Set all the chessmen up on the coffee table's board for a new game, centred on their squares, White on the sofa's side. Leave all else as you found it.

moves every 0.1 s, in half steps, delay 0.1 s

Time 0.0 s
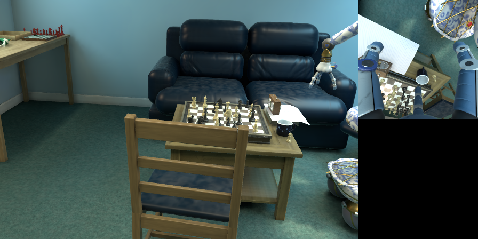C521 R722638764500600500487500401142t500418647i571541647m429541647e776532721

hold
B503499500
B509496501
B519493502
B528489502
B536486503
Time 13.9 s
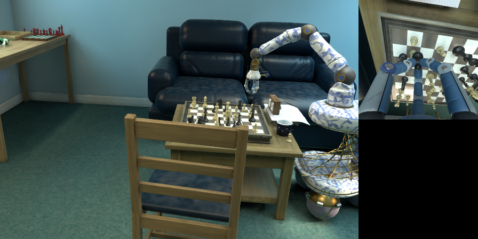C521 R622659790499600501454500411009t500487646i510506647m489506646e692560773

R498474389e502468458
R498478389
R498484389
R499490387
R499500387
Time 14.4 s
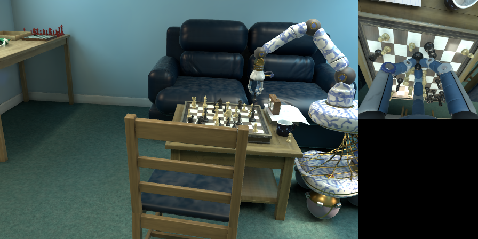C521 R621653761499600501454500411009t500487646i510506647m489506646e693551761

R499510387
R498530393
R498548401
R498570418
R500588442
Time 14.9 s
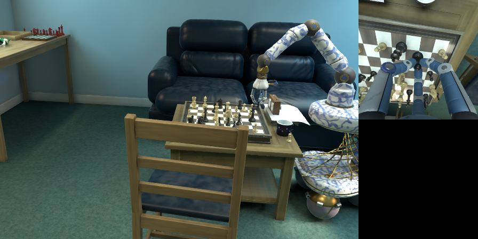C521 R620661733500600500454500411009t500487646i510506647m489506646e687551749

R500588464
R500572483
R500544494500500500500
R501518498
hold
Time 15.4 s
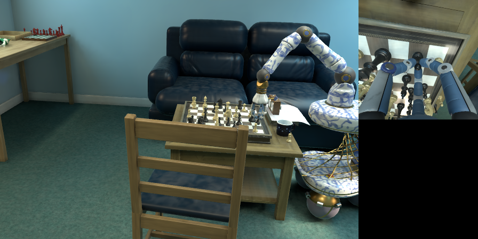C521 R620679726500600500454500411009t500487646i510506647m489506646e676560745

hold
hold
Rt500508496m509494495
R499502502
R502510501
R502520501
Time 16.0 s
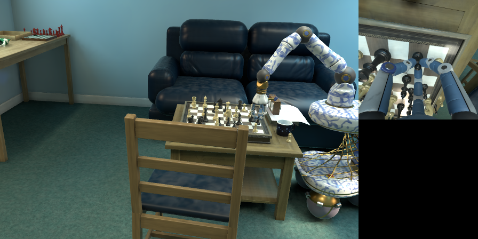C521 R620679726500600500454500411009t500487646i510506647m489506646e676560745

R502522501
R500520500t500505498i493496497m506496497
R501514498t500502499i498499499m502499499
R500508500t500499500i501500500m499500500
Rt500499500i501501500m499501500
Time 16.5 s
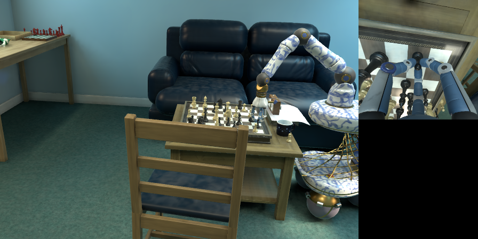C521 R621684726500600500454500411010t500486647i511506647m488507647e674563745

Rt500498500i502501500m498501500
Rt500498500i502501500m498501500
Rt500493500i507504500m495503500
Rt500494500m495503500
Rt500497500
R500496500
